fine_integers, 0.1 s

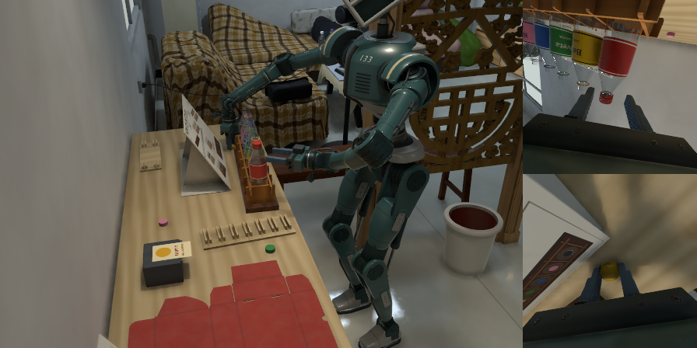R 454 -510 14, 0 0 -100, -63 -78 0, 30. L 443 20 206, 76 -65 -1, 65 76 -1, 54. Base. Camera 952 1461 971, -27 -83 -48, -94 33 -4
45370,-50985,1445,-29623,10428,-23,3008,44252,2025,20604,5467,15115,-5527,5449,0,0,0

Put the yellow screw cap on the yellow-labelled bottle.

45374,-50995,1802,-29627,10425,-32,27,44273,2496,20604,5465,15115,-5528,5449,28,-2,4
